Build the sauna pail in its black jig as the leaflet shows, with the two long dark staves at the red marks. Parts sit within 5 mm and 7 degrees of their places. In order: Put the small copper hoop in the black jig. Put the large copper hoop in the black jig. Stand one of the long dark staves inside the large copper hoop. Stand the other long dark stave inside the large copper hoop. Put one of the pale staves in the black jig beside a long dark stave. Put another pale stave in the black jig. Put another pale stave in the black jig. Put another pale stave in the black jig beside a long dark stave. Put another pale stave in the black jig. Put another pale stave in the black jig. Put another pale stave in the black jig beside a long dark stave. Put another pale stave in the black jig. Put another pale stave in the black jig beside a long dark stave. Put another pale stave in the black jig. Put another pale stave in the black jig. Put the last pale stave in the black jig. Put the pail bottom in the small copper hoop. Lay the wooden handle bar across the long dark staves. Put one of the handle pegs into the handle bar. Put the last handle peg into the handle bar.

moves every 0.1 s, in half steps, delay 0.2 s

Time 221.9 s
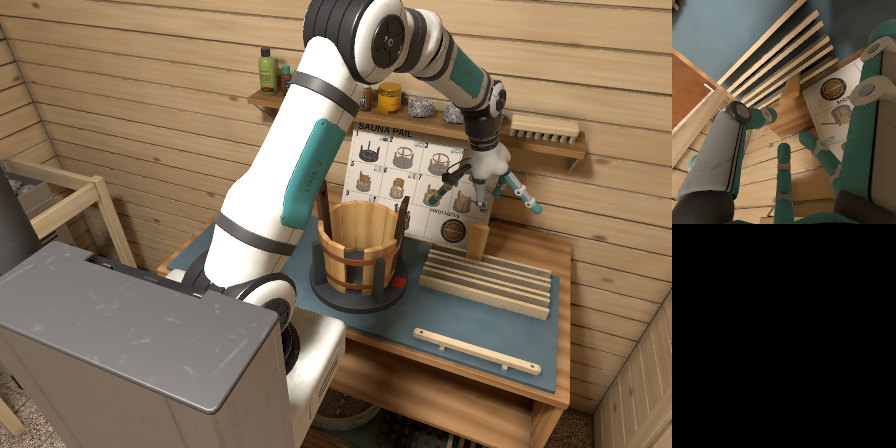C537 R584643460525597509538482591039t500473647i613463629m516523646r484522646l391465633e506534389

R497524499501500497500
hold
hold
hold
hold
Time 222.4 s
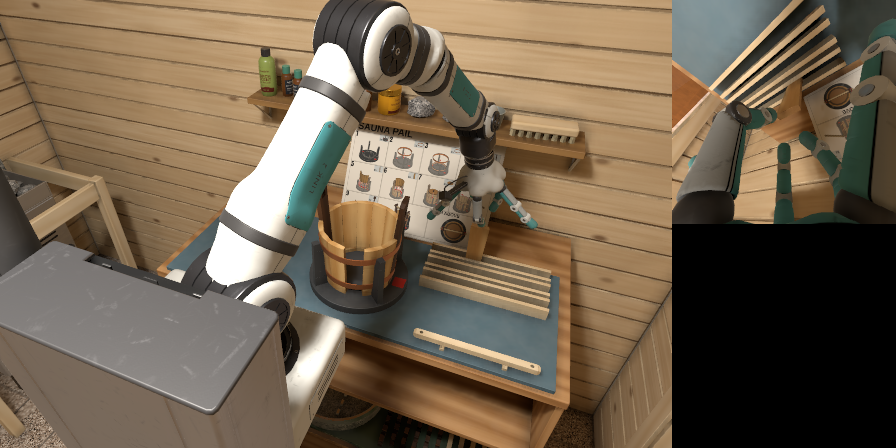C537 R584652461526596509538481591039t500473647i613463629m516523646r484522646l391465633e508537392

R500514500t500504499m498498500r502497500l496498496
R501528504t500506499m498497500r503496500
R502538506500498500500t500505500m498497500
R502540506t500504500m498496500r503496500
R501538504t500504500m498496500r503496500
R501528504t500505500m497496500r503496500
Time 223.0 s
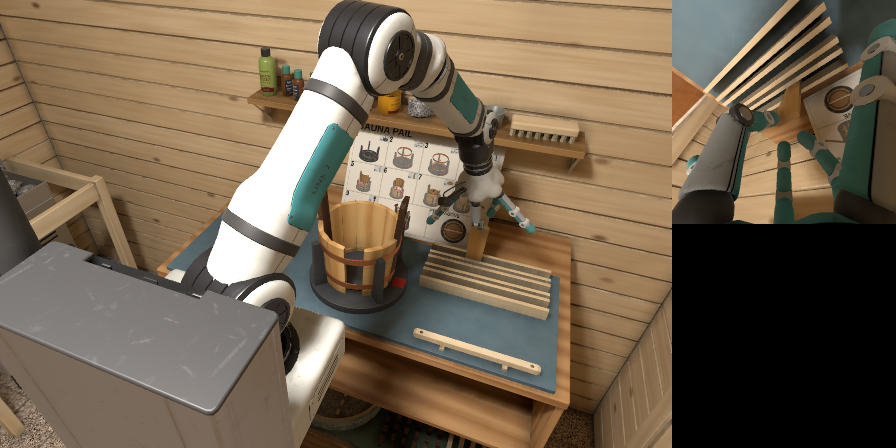C537 R585657462526596509537481591032t500478646i613463629m515520646r486519647l390464632e510540394

R499516503t500504500m497496500r503496500
R500504500t500504500m497496500r503496500
R499500498t500505500m497496500r503496500
Rm497496500r503496500
Rt500505500m497496500r503495500
